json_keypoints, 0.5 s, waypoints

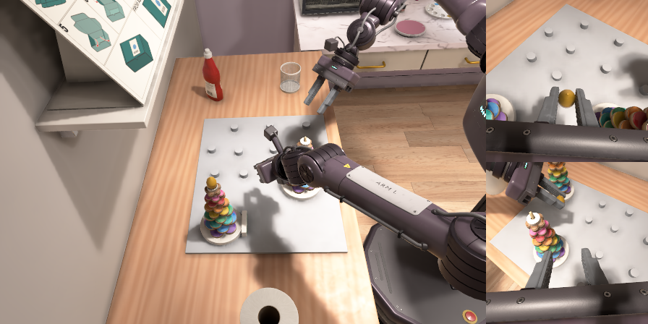R 501 -158 231, 54 46 -70, 64 -77 0, 40. L 639 -25 142, 37 -60 -71, -85 -52 -1, 22. Camera 626 551 856, 8 -63 -77, -100 -4 -7
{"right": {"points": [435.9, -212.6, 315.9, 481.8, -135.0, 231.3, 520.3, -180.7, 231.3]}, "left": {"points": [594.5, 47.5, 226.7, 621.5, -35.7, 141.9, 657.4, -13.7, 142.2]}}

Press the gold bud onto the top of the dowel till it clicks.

{"right": {"points": [428.6, -284.9, 314.2, 474.4, -207.5, 229.3, 512.8, -253.3, 229.4]}, "left": {"points": [528.5, 26.6, 318.5, 566.4, -49.5, 233.2, 583.2, -38.6, 233.3]}}
